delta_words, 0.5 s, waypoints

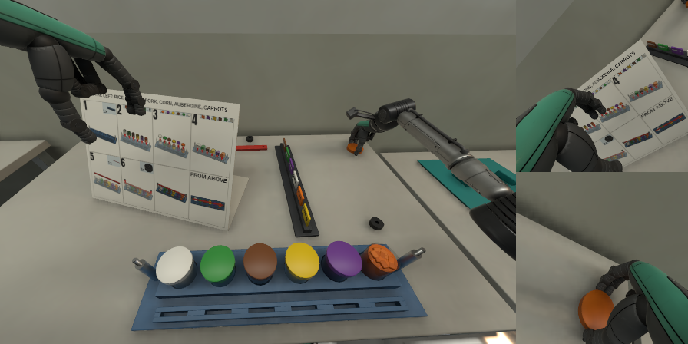R 387 396 560, 1 100 2, 22 -2 98, 55, tips 15 9 124, 24 78 125, 7 79 125, -10 40 66, -22 39 59. L -214 122 239, -1 100 0, -23 0 -97, 70, tips 14 -4 124, 23 -89 125, 6 -89 125, -10 -40 66, -21 -39 60. Base. Head -2 34. Camera 411, 0 70 72, 100 -1 0

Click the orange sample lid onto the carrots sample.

R left 12 up 66 near 19 ccw 4 close 19t502530495i499484497m500484496r500500494l501501496 L away 1 open 1t500501500i500500500m500500500r500500499l500500500 B500500500 E501499
